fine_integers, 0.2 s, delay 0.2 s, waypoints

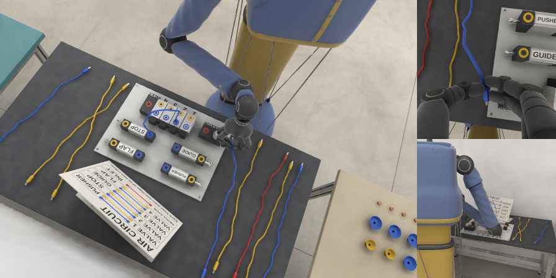R 498 -181 107, 24 -3 -97, -27 -96 -3, 3, tips 0 -15 157, 15 6 161, -15 15 160. Base. Camera 882 -365 1251, -33 7 -94, -8 99 10
49814,-18099,10705,30886,-4257,3779,299,0,-1500,15732,1517,554,16116,-1517,1543,16037,0,0,0

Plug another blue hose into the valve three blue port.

49831,-22203,13747,30460,-4486,6396,0,0,0,14932,1517,-846,15216,-1517,43,15337,9,2,8
